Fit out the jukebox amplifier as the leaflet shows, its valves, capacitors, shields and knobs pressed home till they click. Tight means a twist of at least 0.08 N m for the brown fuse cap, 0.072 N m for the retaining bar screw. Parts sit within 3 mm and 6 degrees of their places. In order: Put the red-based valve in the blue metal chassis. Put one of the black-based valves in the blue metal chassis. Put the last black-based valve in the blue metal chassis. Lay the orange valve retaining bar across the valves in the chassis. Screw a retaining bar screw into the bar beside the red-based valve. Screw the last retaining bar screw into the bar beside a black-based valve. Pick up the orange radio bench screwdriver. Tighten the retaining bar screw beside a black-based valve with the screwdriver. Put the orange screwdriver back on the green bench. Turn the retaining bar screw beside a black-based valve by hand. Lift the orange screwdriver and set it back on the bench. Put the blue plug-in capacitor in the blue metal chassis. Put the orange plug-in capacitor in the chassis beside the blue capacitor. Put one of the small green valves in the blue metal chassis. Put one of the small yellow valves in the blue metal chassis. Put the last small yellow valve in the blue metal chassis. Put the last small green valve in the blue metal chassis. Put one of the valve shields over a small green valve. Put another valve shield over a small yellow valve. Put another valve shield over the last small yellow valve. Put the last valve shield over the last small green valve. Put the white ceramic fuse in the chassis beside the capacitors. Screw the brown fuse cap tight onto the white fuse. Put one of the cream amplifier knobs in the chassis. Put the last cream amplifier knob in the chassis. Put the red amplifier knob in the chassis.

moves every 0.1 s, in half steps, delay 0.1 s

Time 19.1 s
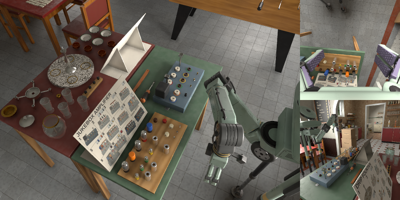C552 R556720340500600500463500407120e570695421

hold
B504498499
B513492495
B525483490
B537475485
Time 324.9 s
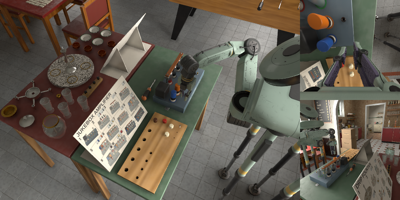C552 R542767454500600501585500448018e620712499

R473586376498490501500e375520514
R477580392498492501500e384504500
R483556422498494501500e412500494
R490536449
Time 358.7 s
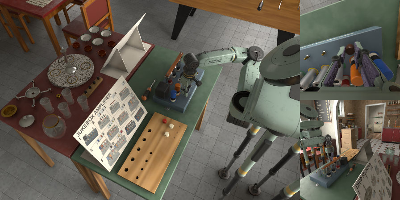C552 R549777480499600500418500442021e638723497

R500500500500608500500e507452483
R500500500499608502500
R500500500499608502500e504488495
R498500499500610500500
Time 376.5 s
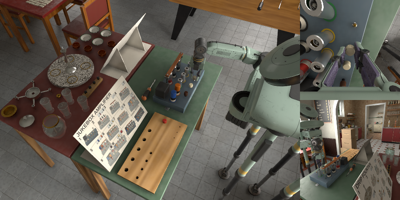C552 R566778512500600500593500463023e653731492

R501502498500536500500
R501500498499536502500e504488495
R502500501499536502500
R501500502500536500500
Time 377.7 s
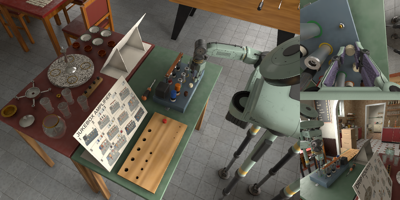C552 R566781512499600500568501426023e654730491

R500524500
R499502502
R499498502
hold
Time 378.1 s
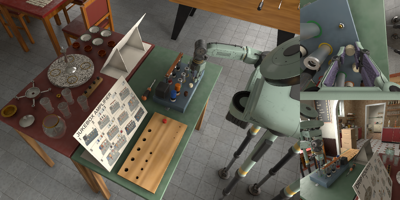C552 R566781512500600500568500426023e654729491

hold
hold
hold
R499498502502500501513
R499496502
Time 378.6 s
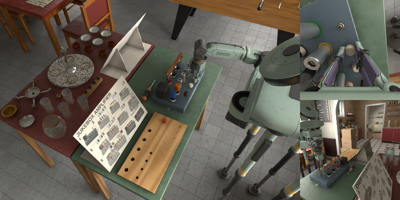C552 R566781512500600500568500426023e654729491

R499496502500500500500
R500500500
hold
hold
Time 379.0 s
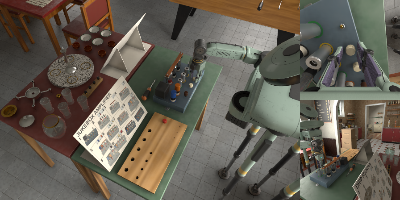C552 R566781512500600500568500426036e654729491

R502480494
R500462485
R497452460500498500500
R495458430500494500500
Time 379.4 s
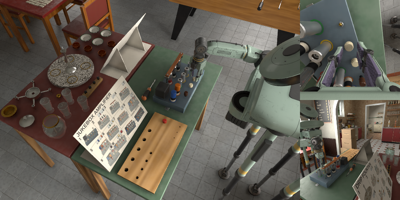C552 R566774508500600500568500427036e654726490

R489474401500492500500e500476494
R480492382498490499503e487474501
R469500377498488499500e468476512
R457502380498486499500e446476522
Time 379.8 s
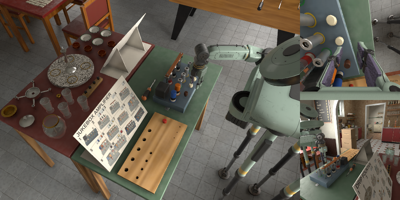C552 R561770484500600501573501432039e651721491

R443504380498482499500e420470531
R432510387498480499500e401468534
R420520394498480501500e374472533
R411530404498482501500e355500536
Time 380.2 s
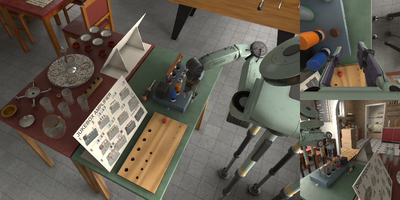C552 R547773460500600501582500443039e629714497

R402538414498484501500e337524531
R397542425498486501500
R400538436498490501500
R412530450499492502500
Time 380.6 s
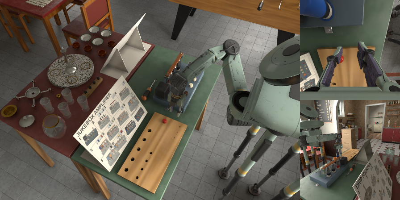C552 R526781443501600500587499451039e595717501

R435520467e421504486
R457514482499496502500e455500489
R479506492
R492502498
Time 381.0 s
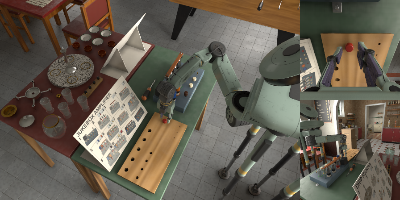C552 R516784438501600500589500454039e583717498

hold
hold
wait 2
R500516500
R500530500
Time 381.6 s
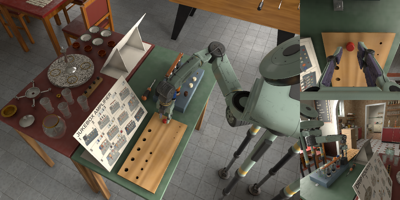C552 R515784438500600500589500454039e583718499

R500528500
R500520500500500500473
R500510500
R500506500
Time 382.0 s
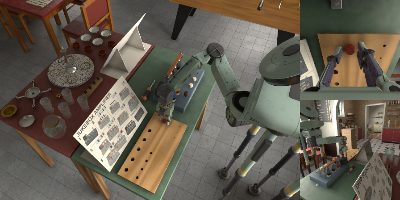C552 R516790438500600500589500454036e582721499

hold
hold
hold
hold
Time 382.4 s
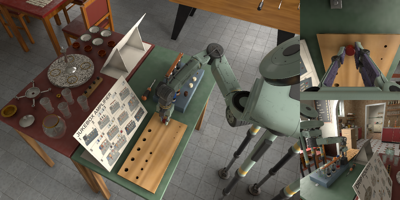C552 R516790438500600500589500454023e582721499

hold
R514480508
R533456522500498500500e548478505
R558426544500496500500e592472512
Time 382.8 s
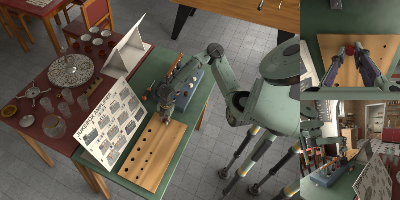C552 R518787440500600500589500454023e587719500

R579408564500494500500e624476510
R587414583501492498500e635494507
R587432596501490498500e633512500
R582460607501486498500e626532496
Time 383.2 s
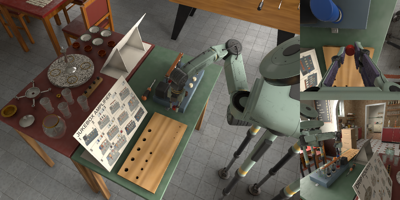C552 R534769455499600500591501459023e616717501

R575484615501484498500e615536489
R564498618501482496500e600514477
R560502619501482498500e589504471
R559502623501482498500e580494467
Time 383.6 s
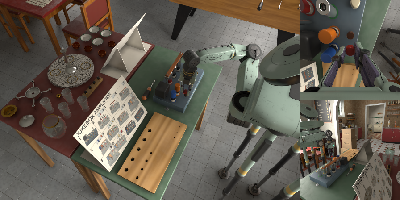C552 R550766479499600499596500471023e640722497

R556506624502484499500e562502472
R554518625502486499500e547520482
R555530622502488501500e541508480
R555538613502490501500e535504481
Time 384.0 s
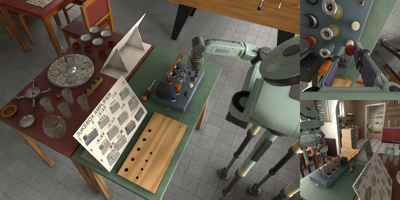C552 R562768506500600499598500482023e651724491

R551538598502492499500e526514489
R537530569502494499500e513522498
R521520541e509514498
R511510520e504508499
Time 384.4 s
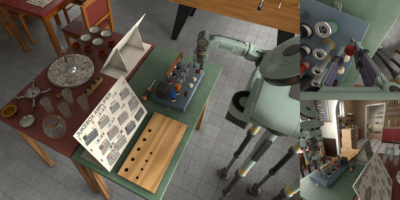C552 R572775524500600499599500487023e655727490

Re502500499
hold
hold
R500504500
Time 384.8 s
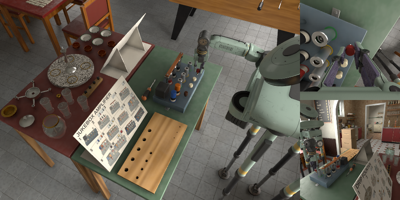C552 R573776525500600500599500487023e655727490

R500508500
R498510499
R498510499500508500500
R500508500500522500500
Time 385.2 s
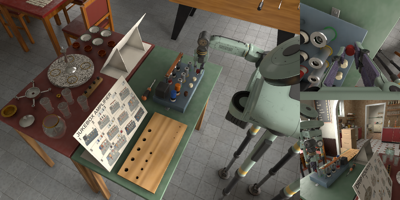C552 R573777525500600500599500486023e655728490

R500506500500532500500
R500504500500536500500e501490498
R498504499500538500500
R498504499499538502500
